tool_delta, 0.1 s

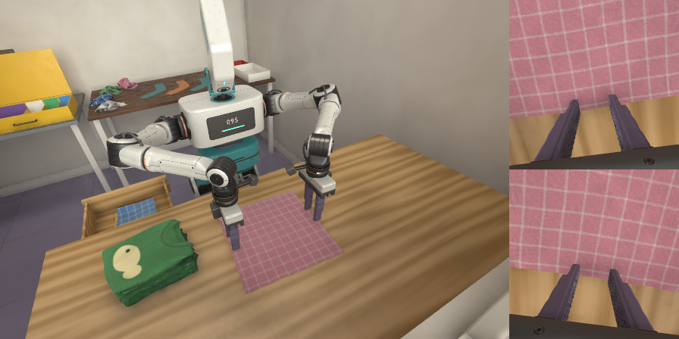R -103 616 490, 0 100 0, 38 0 -93, 44. L 159 616 594, 0 100 0, -38 0 92, 44. Base. Camera 1450, -3 59 81, 100 6 0

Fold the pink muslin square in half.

R500499512500500500500 L501500512 B500500500
